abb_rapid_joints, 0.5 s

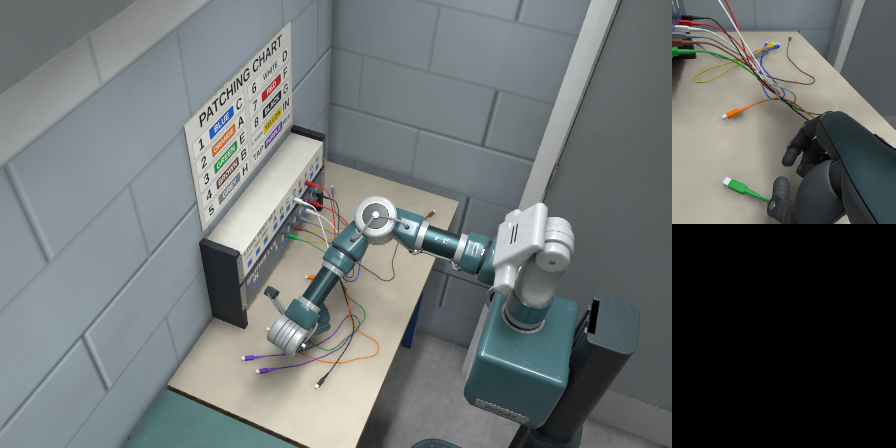R joints 95 3 -121 81 -92 109 28, 534 -57 48, 42 -33 -85, -54 -84 5, 4, tips 18 33 107, 18 61 108, 7 44 73, -10 40 64, -21 39 58. Torso joints 633. Base. Camera 146 774 1345, 25 -65 -72, -92 -39 4
MoveAbsJ [95.3,2.6,-121.0,81.1,-92.1,109.0,28.4], vmax, fine, tool0;
g_MoveTo 4.3;
Set_thumb [17.6,32.9,106.7];
Set_index [18.3,60.7,107.8];
Set_middle [6.6,43.8,72.6];
Set_ring [-9.8,40.1,64.2];
Set_little [-21.2,39.2,57.9];
Set_torso [632.7];
Set_base [0.0,0.0,0.0];

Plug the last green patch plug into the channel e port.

MoveAbsJ [93.5,1.5,-124.3,77.6,-95.3,106.7,24.1], vmax, fine, tool0;
g_MoveTo 6.0;
Set_thumb [17.6,31.8,107.2];
Set_index [18.2,62.1,107.8];
Set_middle [6.6,43.8,74.6];
Set_ring [-9.9,39.9,65.4];
Set_little [-21.2,39.2,59.9];
Set_torso [631.8];
Set_base [-0.1,0.1,0.0];
